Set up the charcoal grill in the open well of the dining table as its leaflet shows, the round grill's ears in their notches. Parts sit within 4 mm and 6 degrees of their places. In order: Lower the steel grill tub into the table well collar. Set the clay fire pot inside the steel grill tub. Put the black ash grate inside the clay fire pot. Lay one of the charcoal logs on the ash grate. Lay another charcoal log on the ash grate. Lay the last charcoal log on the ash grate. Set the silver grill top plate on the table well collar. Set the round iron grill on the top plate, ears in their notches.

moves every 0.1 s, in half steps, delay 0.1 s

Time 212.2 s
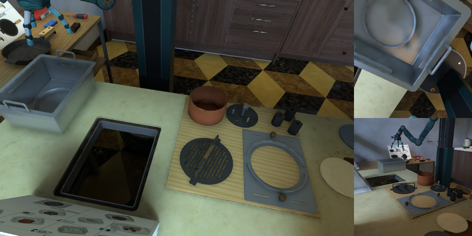C547 R379601457497600499522502597148t500416653i573542653m427542653e427585505

R445490579501536496500
R449490576501532496500
R460492564501528498500
R473494549501520498500
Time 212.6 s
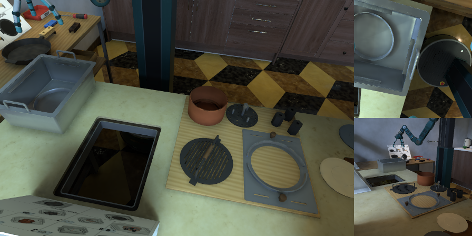C547 R368599474500600499546501589148t500416653i573542653m427542653e421584512

R486498530501512498500
hold
R500500500
hold
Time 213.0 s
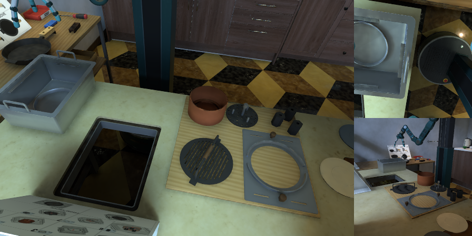C547 R365598479501600500553500585148t500416653i573542653m427542653e419584514

hold
B501500502
B502500507
B504500515
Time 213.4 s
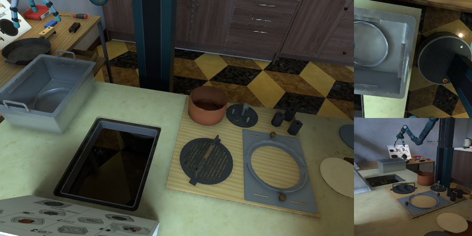C547 R365598478500600500553500585148t500416653i573542653m427542653e419584514

B506500523
B508500531
B509500538
R502500497 B511500544
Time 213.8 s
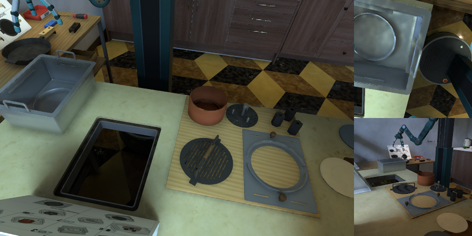C547 R370598468500600500546500589148t500416653i573542653m427542653e421584509

B513501550
B515501557
B516501562
B518501566
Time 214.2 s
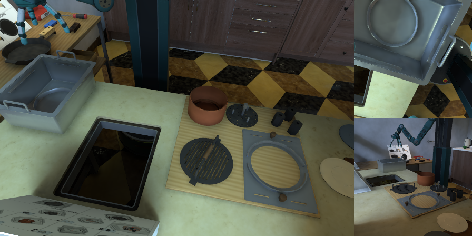C547 R384598448500600500532500595148t500416653i573542653m427542653e427584497

B519501571
B520501575
B520502579
B521502582
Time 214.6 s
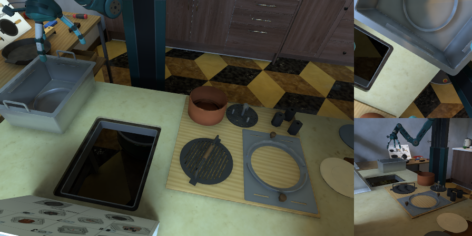C547 R406598425500600500511500599148t500416653i573542653m427542653e438584482

R503500500 B522502583
B522502584
B522502584
B522502584
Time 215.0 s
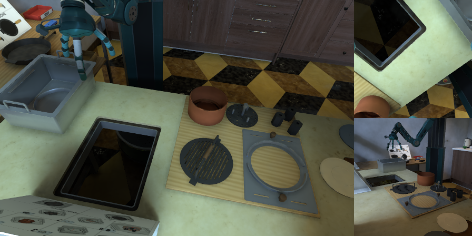C547 R439598404500600500486500599148t500416653i573542653m427542653e455584468

B522502584
B522502583
B521502580
B520502576
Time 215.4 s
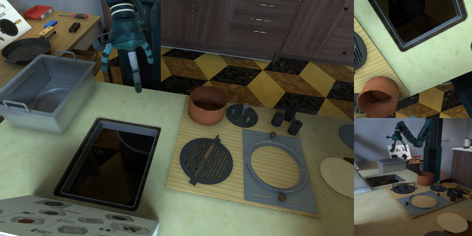C547 R475598392500600500462500592148t500416653i573542653m427542653e475584458

B519502574
R499498502 B518502570
B517502565
B516502560
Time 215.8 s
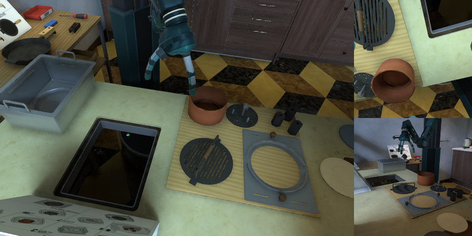C547 R508598390500600500442500582148t500416653i573542653m427542653e494584454

B515501554
B513501548
R497500500 B511501542
B509501536
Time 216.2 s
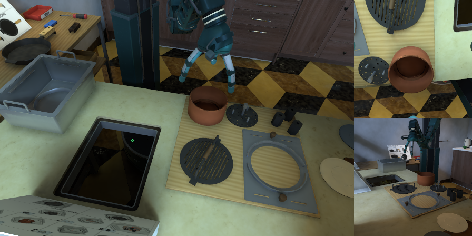C547 R532598392500600500430500572148t500416653i573542653m427542653e509584453

B507501529
B505501522
B503501515
R497500498
